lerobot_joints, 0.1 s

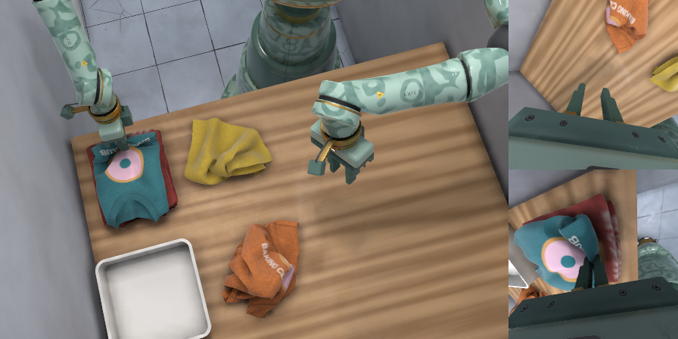R joints 58 46 -108 71 -115 32 -87, 455 -334 72, 26 13 -96, -85 -43 -29, 6. L joints 70 31 -89 98 86 -108 71, 475 163 276, 26 21 -94, -51 -80 -32, 30. Torso joints 537. Base. Camera 763 60 1302, -24 -6 -97, -20 98 -1
{"right_j1.pos": 58.3, "right_j2.pos": 45.9, "right_j3.pos": -107.8, "right_j4.pos": 70.8, "right_j5.pos": -115.5, "right_j6.pos": 31.8, "right_j7.pos": -86.8, "right_grip.pos": 5, "left_j1.pos": 69.9, "left_j2.pos": 30.6, "left_j3.pos": -88.9, "left_j4.pos": 98.4, "left_j5.pos": 86.5, "left_j6.pos": -108.3, "left_j7.pos": 71.3, "left_grip.pos": 27, "t1.pos": 536.9, "forward.pos": 0.0, "left.pos": 0.0, "turn_left.pos": 0.0}

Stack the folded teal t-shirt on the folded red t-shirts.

{"right_j1.pos": 58.5, "right_j2.pos": 45.6, "right_j3.pos": -108.2, "right_j4.pos": 70.7, "right_j5.pos": -116.1, "right_j6.pos": 32.6, "right_j7.pos": -86.4, "right_grip.pos": 17, "left_j1.pos": 69.9, "left_j2.pos": 30.6, "left_j3.pos": -88.9, "left_j4.pos": 98.4, "left_j5.pos": 86.5, "left_j6.pos": -108.3, "left_j7.pos": 71.3, "left_grip.pos": 27, "t1.pos": 536.9, "forward.pos": 0.0, "left.pos": 0.3, "turn_left.pos": 0.0}
